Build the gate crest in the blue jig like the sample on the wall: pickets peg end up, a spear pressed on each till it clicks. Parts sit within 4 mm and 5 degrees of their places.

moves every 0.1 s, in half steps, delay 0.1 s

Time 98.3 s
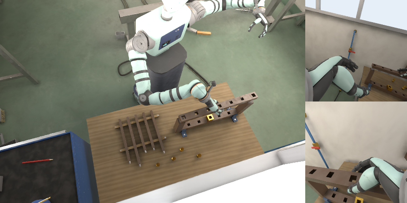C565 R598742352571566524522512403034t506514606i521559606m503562605e494744367 L656711459446550432422500562057t513495604i518426606m504426605e632736553

R497500500506506500500
R496498502503504500500
hold
hold
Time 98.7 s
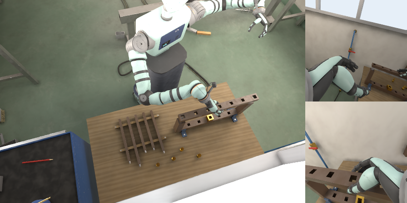C565 R598743351572565525519516403034t506514606i521559606m503562605e495745367 L656711459446550432422500562057t513495604i518426606m504426605e632736553

hold
R497496500
R497500500
R496504502
R496508502503500500500
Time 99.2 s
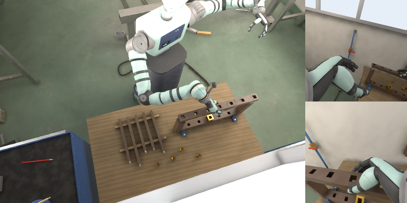C565 R598744351572565524519516403034t506514606i521559606m503562605e494745367 L656711459446550432422500562057t513495604i518426606m504426605e632736553

R496510502
R496510502
R497510500
R497510500
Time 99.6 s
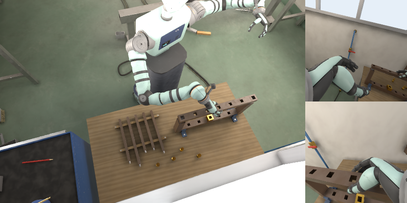C565 R598747351572564525519517403034t506514606i521559606m503562605e494747368 L656711459446550432422500562057t513495604i518426606m504426605e632736553

R496512502
R496514502
R497514500
R497508500
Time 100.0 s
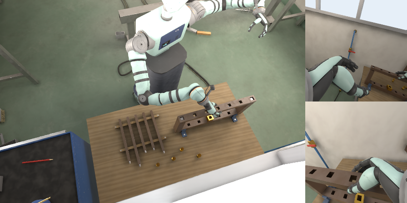C565 R598751351572564525519517403034t506514606i521559606m503562605e493749369 L656711459446550432422500562057t513495604i518426606m504426605e632736553

hold
R496496502
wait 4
R496496499
hold
hold
R496496502
hold
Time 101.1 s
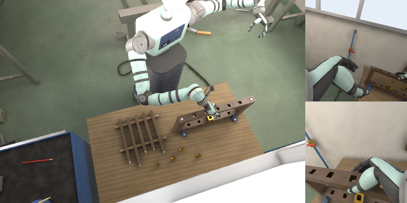C565 R598752351572564525519517403034t506514606i521559606m503562605e493749369 L656711459446550432422500562057t513495604i518426606m504426605e632736553

R497498500t503520498i499491498m500489497
R496496499t501507500i500497500m500496499
R494496500t500500501i500501500m500501500
R494494500t500499500m500501500
R493492499t500501500i500501500
R484486497t500501500
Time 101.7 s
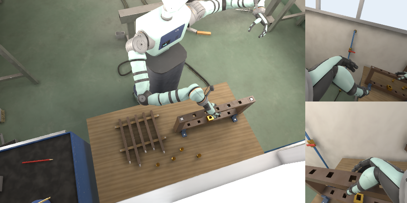C565 R597751351572564525519517403038t506511607i522561606m503564605e492749369 L656711459446550432422500562057t513495604i518426606m504426605e632736553

R475476495
R461462487497498500500t500502500
R445450481495494503500
R433454479486488507500t501499500i499501500m500501500
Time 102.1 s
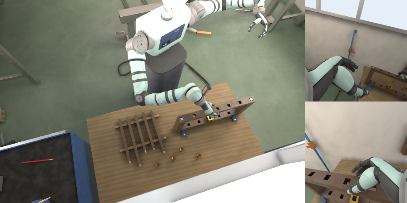C565 R591745349572565525520515403037t506513607i522561606m503564605e489747367 L656711459446550432422500562057t513495604i518426606m504426605e632736553

R427462477478482510500t503492499i498506500m500507500
R430470477474478512500t505489499i497512500m500510500
R435478481473476513500t505490498i498511499
R438486483475478513500
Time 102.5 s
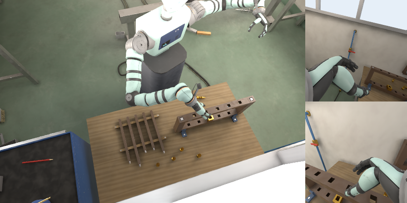C565 R576738344563575523532501405052t510505606i519569606m503571605e476741364 L656711459446550432422500562057t513495604i518426606m504426605e632736553

R438488483475478513500t502498499i499503500e449490504
R435492484473478513500t501501499i499501500
R435494484473478513500t501503500
R435498484474478512500
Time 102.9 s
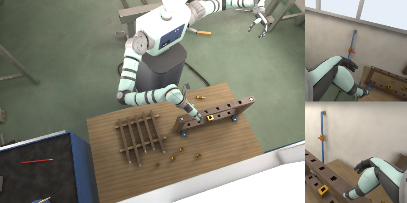C565 R562737340551584516548487413058t512503605i518574605m503573605e464738365 L656711459446550432422500562057t513495604i518426606m504426605e632736553

R435502484474478512500
R435506484473478513500t500501500
R435510484473478513500
R436514485474478512500
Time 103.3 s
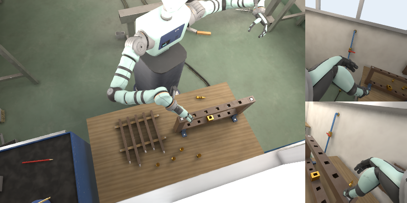C565 R547738336541591506564476427056t513505605i518573605m503574605e451736368 L656711459446550432422500562057t513495604i518426606m504426605e632736553

R438518486474478512500e454508526
R444522486473478513500e462512526
R446526486473478513500e465512525
R449530485474478515500e469512524
